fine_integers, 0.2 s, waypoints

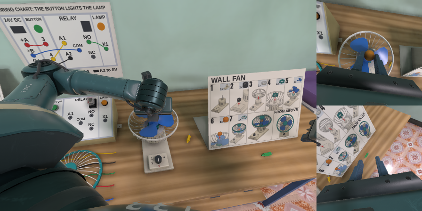R 519 -170 218, 61 -1 -79, -1 -100 0, 36. L 407 280 171, 46 35 -82, 58 -81 -2, 29. Base. Head 34 41. Camera 99 48 542, 62 43 -66, 57 -82 0
51897,-17042,21760,29657,-178,10154,3612,40663,27999,17115,-26858,-8497,-8478,2871,0,0,0,6012,7203

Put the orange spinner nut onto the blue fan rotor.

51897,-17040,21765,29656,-178,10156,3612,40665,28011,16622,-26966,-8571,-8422,35,-8,4,2,6008,7201
